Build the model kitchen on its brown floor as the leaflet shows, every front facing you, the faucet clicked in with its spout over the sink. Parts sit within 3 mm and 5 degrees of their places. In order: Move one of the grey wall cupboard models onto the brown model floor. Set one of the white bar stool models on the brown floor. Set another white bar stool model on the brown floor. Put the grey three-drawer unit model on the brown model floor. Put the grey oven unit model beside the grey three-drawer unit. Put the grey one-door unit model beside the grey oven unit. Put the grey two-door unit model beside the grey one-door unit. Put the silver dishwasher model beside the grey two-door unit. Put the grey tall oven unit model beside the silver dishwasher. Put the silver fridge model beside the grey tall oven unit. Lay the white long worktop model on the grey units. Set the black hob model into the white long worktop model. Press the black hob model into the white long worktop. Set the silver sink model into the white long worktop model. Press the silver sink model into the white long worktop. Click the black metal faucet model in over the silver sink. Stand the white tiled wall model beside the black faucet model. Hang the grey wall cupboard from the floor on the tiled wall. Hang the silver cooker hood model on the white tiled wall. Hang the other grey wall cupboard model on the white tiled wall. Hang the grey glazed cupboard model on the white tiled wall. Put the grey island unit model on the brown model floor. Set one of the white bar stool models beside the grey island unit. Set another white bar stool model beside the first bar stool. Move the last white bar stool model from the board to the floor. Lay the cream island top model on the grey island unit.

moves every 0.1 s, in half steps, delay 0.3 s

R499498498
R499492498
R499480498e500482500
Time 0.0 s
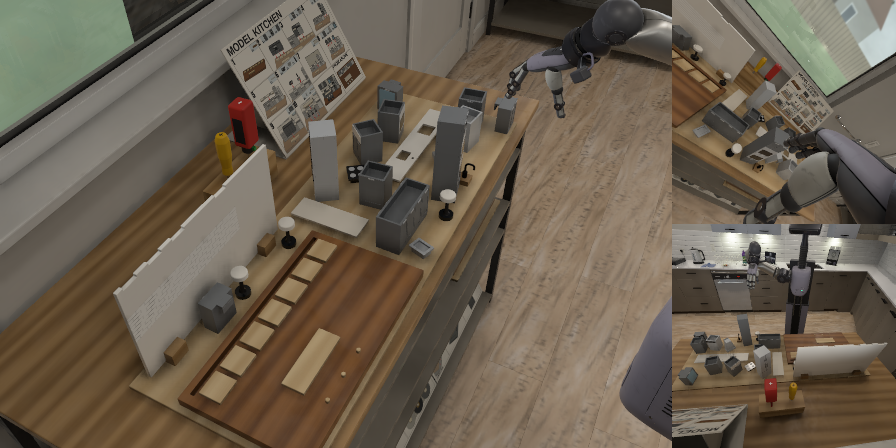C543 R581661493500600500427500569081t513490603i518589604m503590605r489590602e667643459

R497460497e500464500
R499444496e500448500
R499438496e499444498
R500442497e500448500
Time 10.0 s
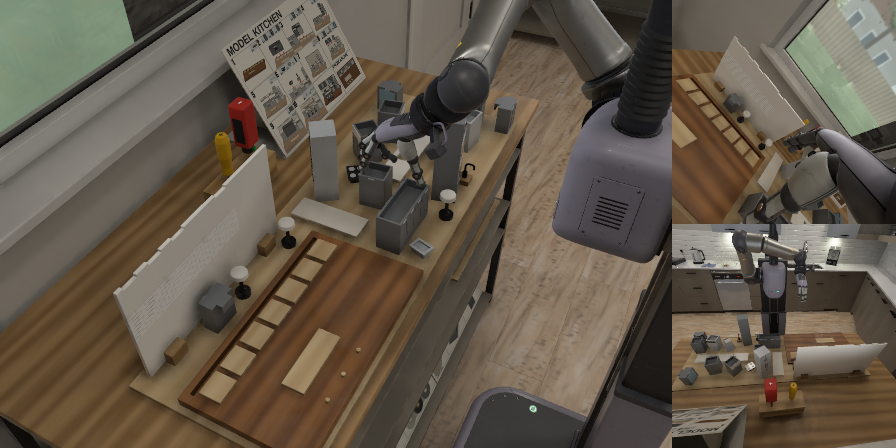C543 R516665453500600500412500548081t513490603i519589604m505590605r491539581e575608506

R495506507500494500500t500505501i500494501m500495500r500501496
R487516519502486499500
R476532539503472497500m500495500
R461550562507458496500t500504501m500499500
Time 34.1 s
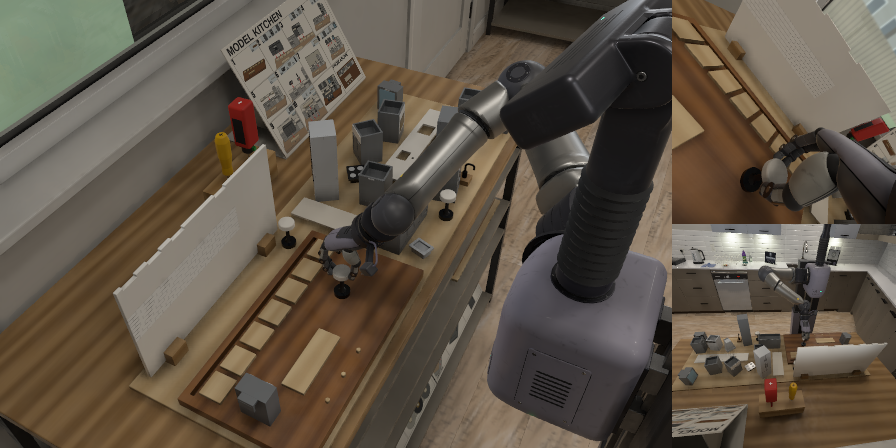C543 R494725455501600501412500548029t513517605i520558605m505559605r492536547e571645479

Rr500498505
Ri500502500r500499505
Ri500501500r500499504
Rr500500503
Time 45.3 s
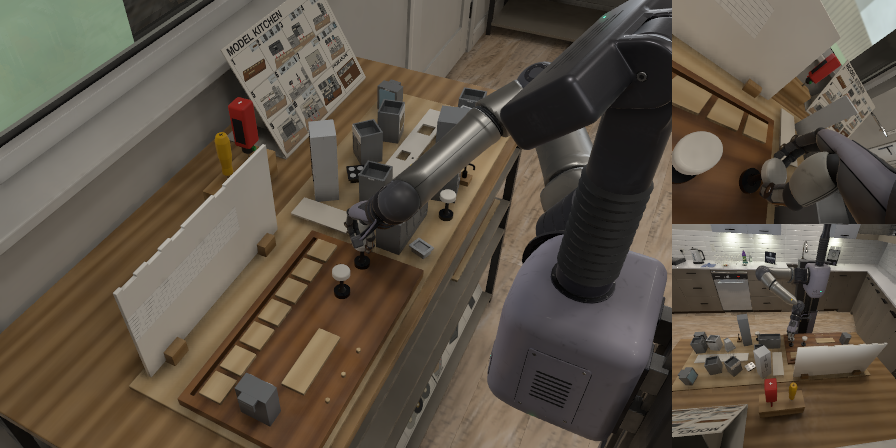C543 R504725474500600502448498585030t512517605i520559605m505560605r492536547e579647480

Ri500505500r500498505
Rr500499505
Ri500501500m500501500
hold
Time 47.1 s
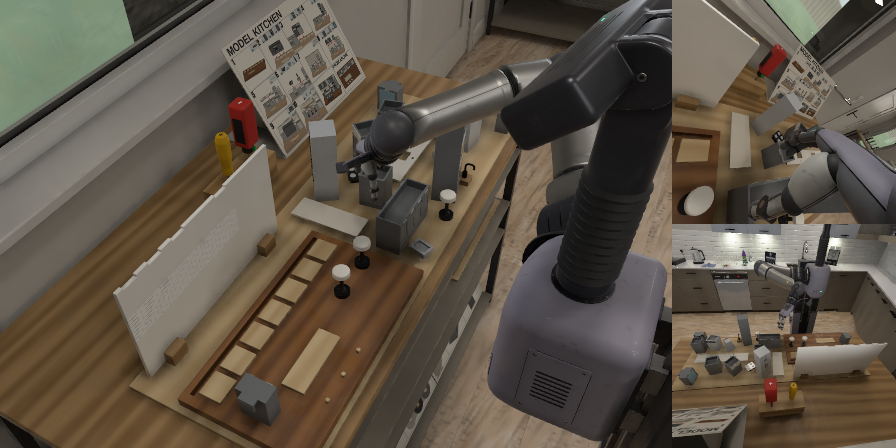C543 R508693486500600501479499598069t512499605i520580605m505580606r492533555e587640478

hold
hold
hold
B499495500
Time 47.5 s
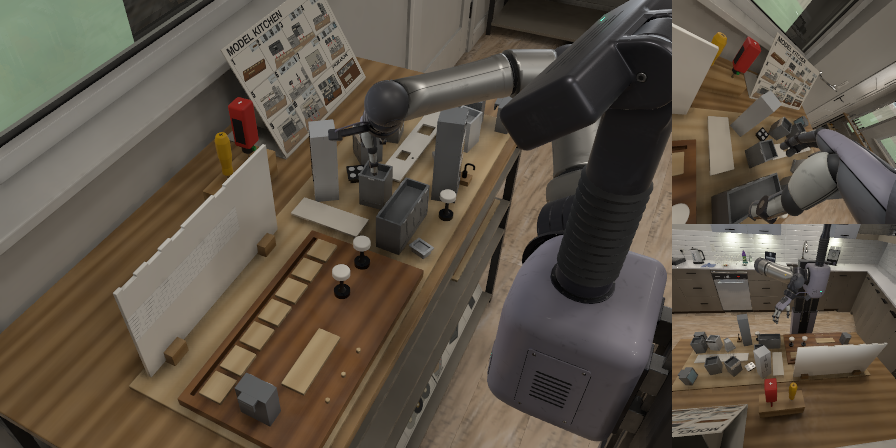C543 R509685490500600501491499600069t512498605i520580605m505580606r492533555e587638477

B498487500
R501500502 B497477500
B496468500
B494459500
B493451500
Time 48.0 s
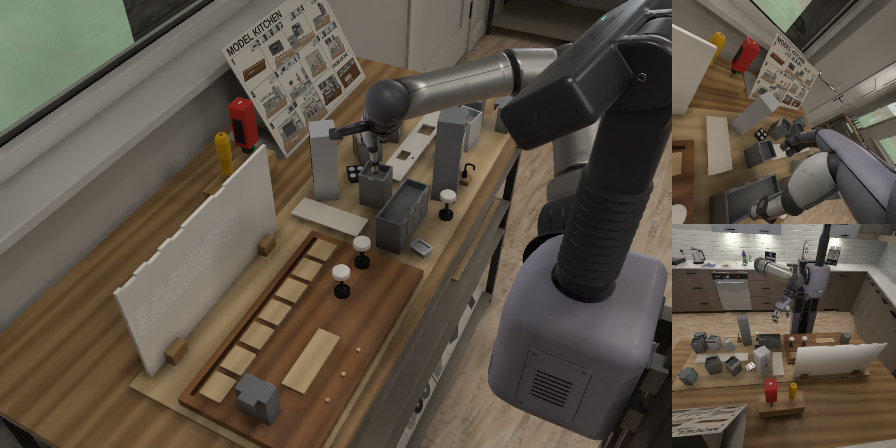C543 R510685491501600502491499600069t512498605i520580605m505580606r492533555e588638479

B492444499
B492438499
B491434500
B491431500
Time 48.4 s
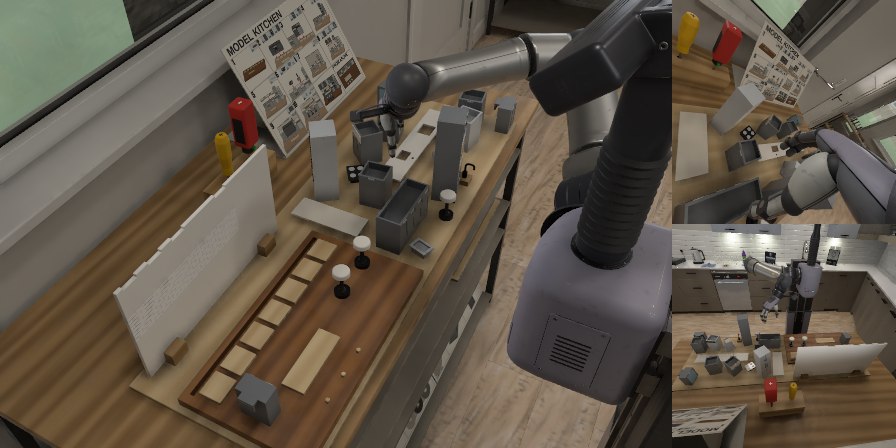C543 R520685505500600501491499600069t512498605i520580605m505580606r492533555e598638492

B490429500
B490428499
B490429499
B491431499
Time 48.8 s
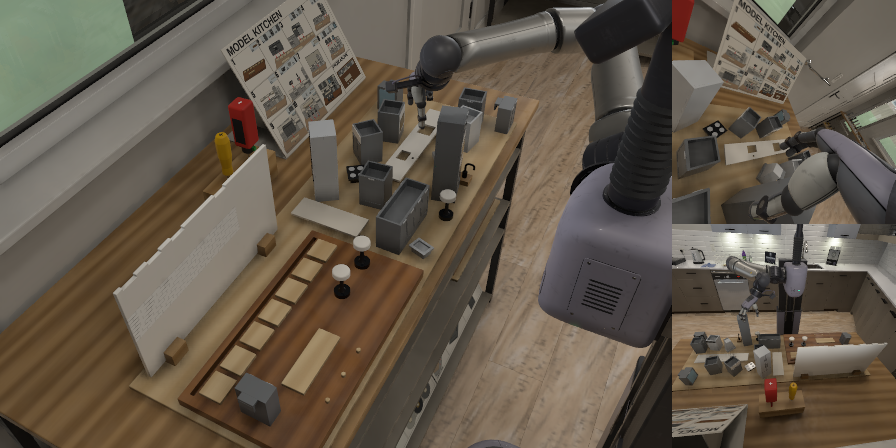C543 R536685528500600501491499600069t512498605i520580605m505580606r492533555e614638514

B491434500
B492439500
B492445500
B493452500
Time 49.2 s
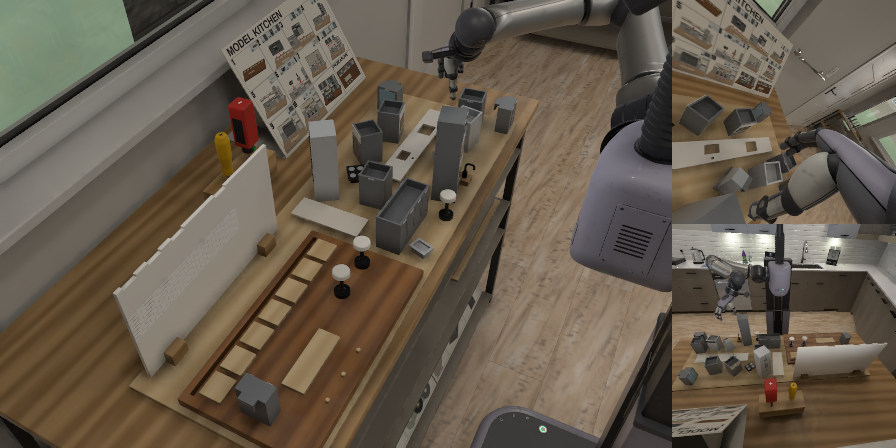C543 R554685552500600501491499600069t512498605i520580605m505580606r492533555e632638538

B494460500
B496469500
B497478500
B499487500
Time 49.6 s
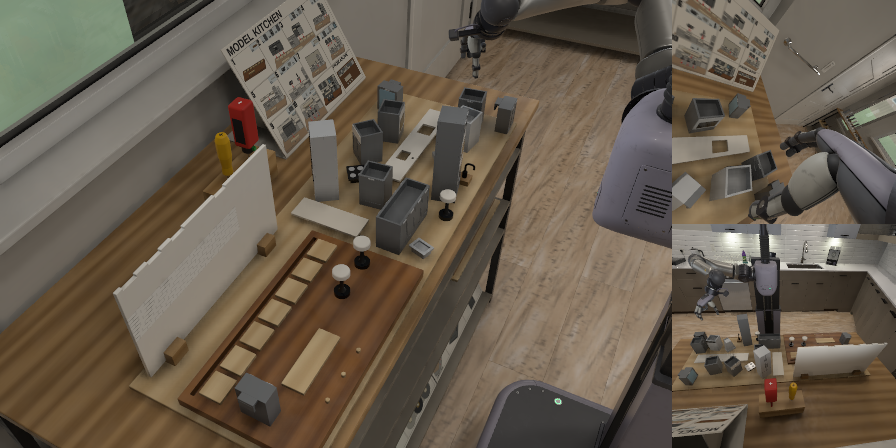C543 R568685571500600501491499600069t512498605i520580605m505580606r492533555e646638557

hold
hold
hold
hold
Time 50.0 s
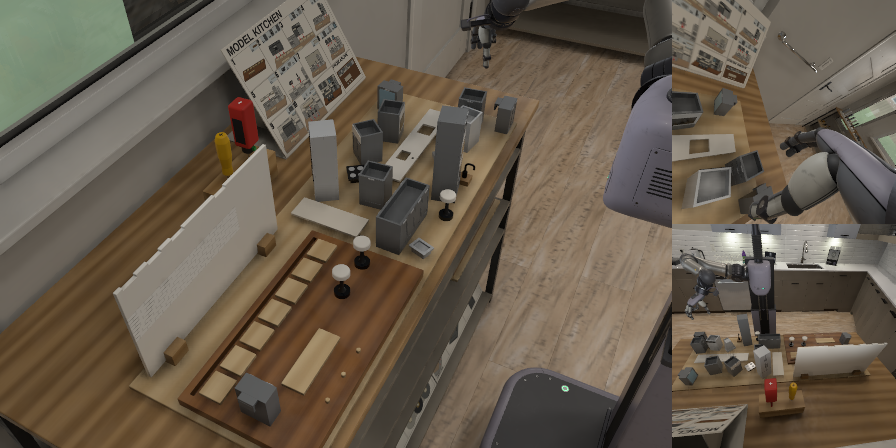C543 R574685579500600501491499600069t512498605i520580605m505580606r492533555e652638565

hold
hold
hold
hold
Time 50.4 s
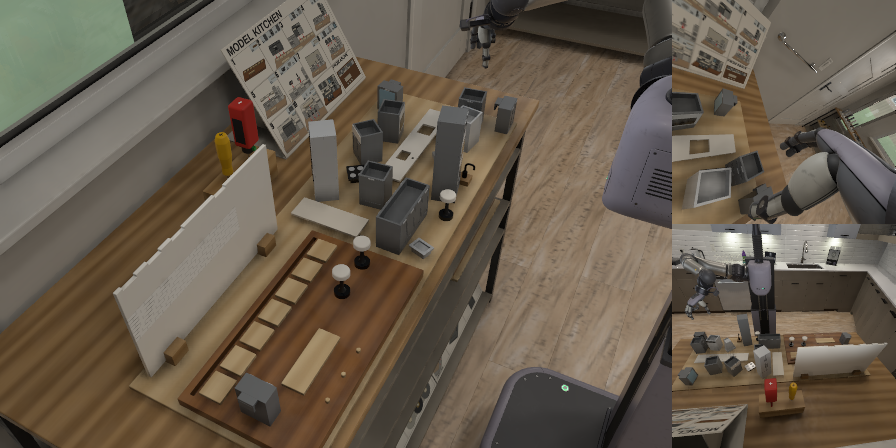C543 R574685579500600501491499600069t512498605i520580605m505580606r492533555e652638565

R504516507500508500500
R508538522500518500500
R514572541500532500500
R518596555500544500500
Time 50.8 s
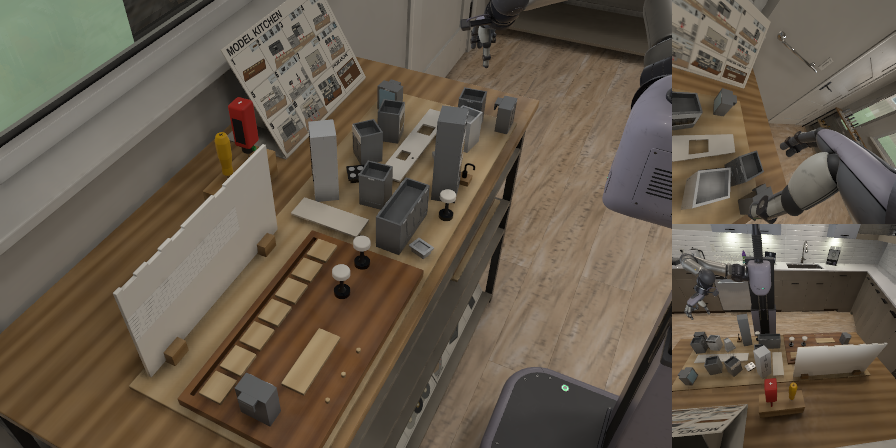C543 R574685579500600501491499600069t512498605i520580605m505580606r492533555e652638565

R520612564500550500500
R520610564500550500500
R518590553500542500500
R514566535500530500500e473520505
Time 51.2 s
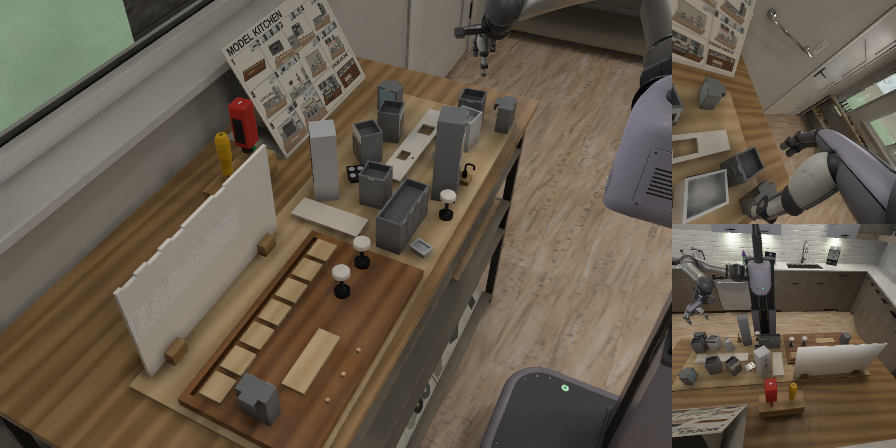C543 R576695585501600501507499600069t512498605i520580605m505580606r492533555e649640566

R508536519501518502500e487516503
hold
hold
hold
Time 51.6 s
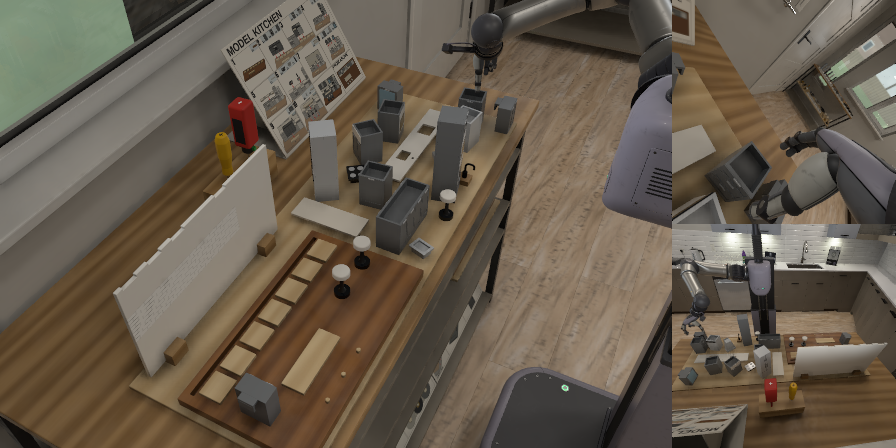C543 R579712595501600500533500594069t512498605i520580605m505580606r492533555e643643567

hold
hold
R491506502
R483516504498500501500
R480526507
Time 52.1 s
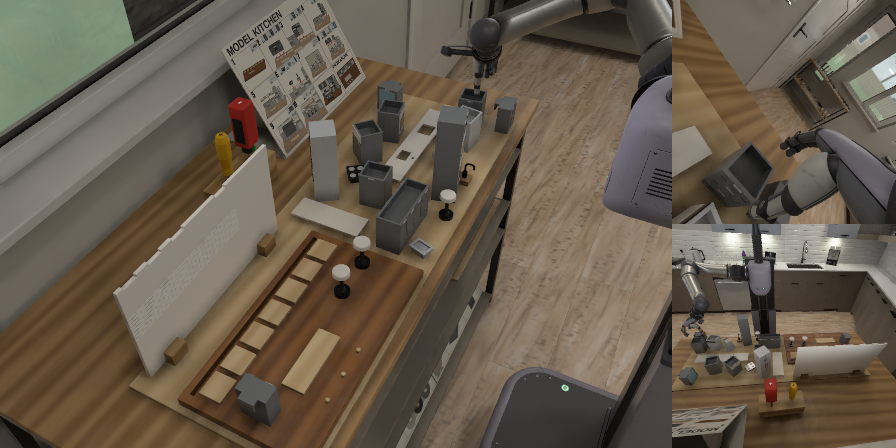C543 R580714596500600500536499593069t512498605i520580605m505580606r492533555e642644567

R481532506
R490534503
R496536498
R500536497
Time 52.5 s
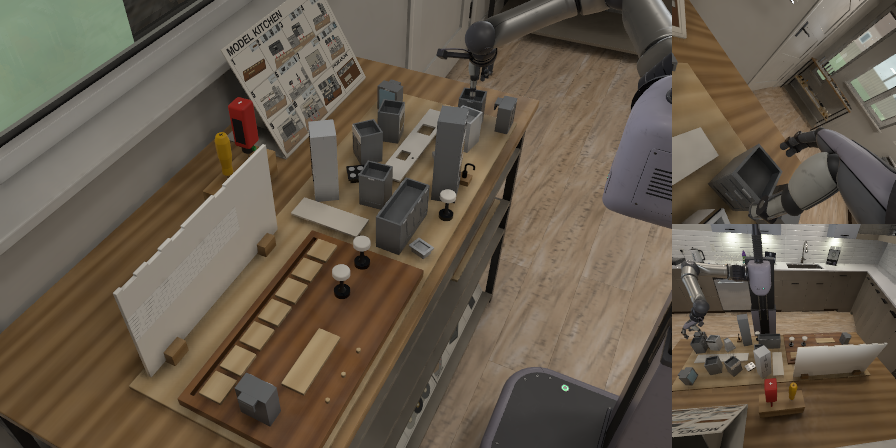C543 R577718598500600500536500593069t512498605i520580605m505580606r492533555e639644567

R500534497
R500522497500500500500
hold
hold
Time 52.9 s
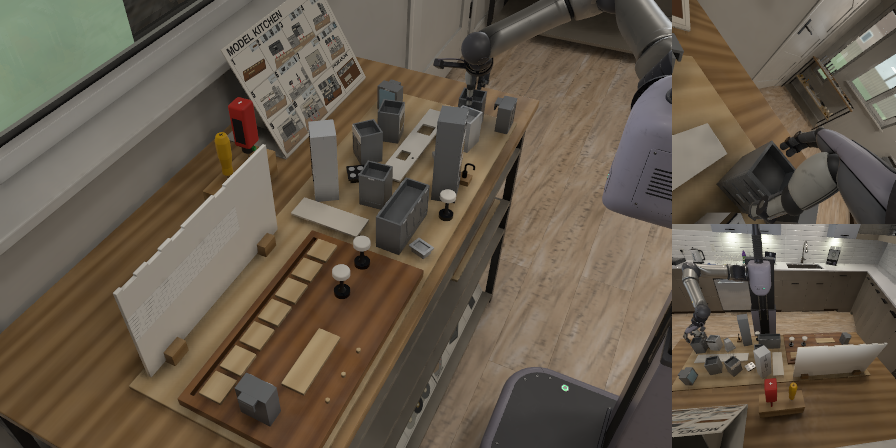C543 R576724598500600500536500593069t512498605i520580605m505580606r492533555e636646567

Rt500503500i500496500m500496500
Rt500504500
Rt500504500i500496500m500495500
R500500500t500504500i500496500m500495500
Rt500504500i500496500m500495500
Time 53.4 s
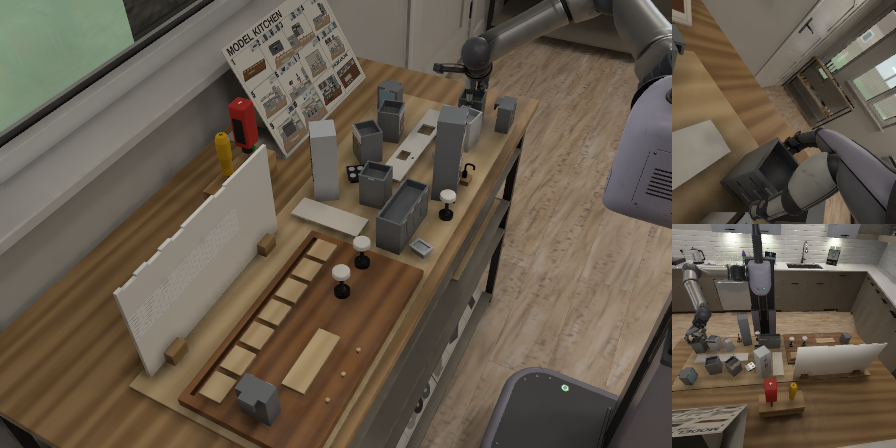C543 R576726598500600499536501593068t512499605i520579605m505580606r492533555e634647567

Rt500504500i500496500m500495500
R500498497t500504500i500496500m500495500
Rt500504500i500495500m500495500
Rt500499500m500500499
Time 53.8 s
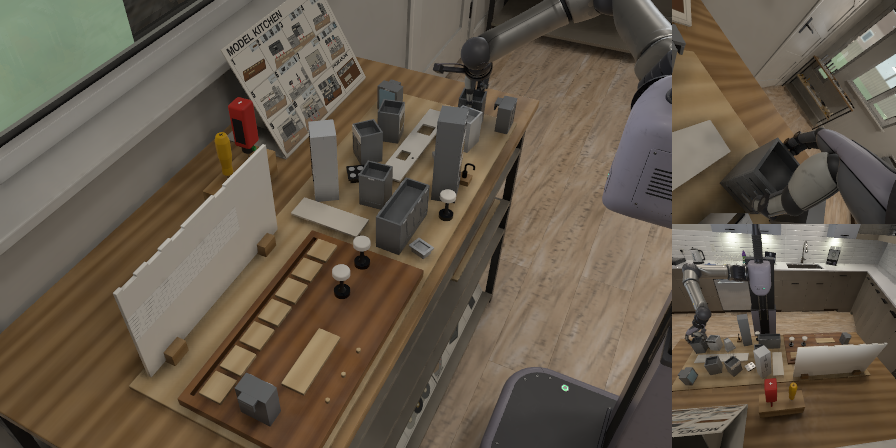C543 R576727598500600499537501593057t512504605i520574605m505573606r492533555e634647567

Rt500502500i500499500m500498499
Rt500508500i500498500m500496499r500501499
Rt501515499i500495500m500493499r500500497
Rt501515499i499494500m500493499
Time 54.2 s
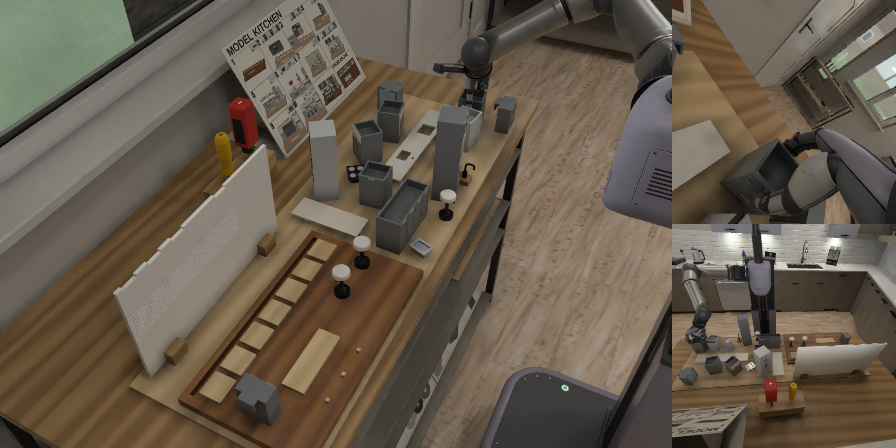C543 R576727598500600500536500593052t512505605i520570605m505570605r492533555e634647567

Rt501515499i499493500m500492499r500500498
Ri499492499m500491499r500500498
Rr500500498
Rr500500498
hold
Rr500500498
hold
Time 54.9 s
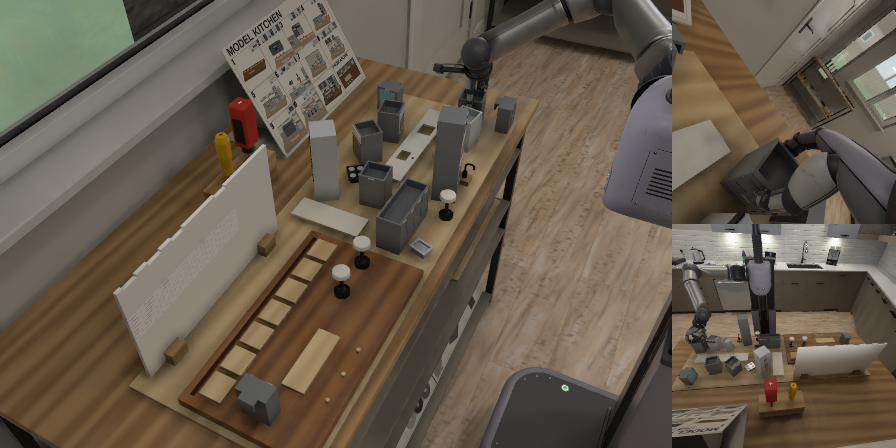C543 R576727598500600499536501593049t513508605i520569605m505569605r492534551e634647567

hold
R500478497r500501499
R500452497
R500416497e528478499
R499390496e530476498
R491378489500498500500r500501499
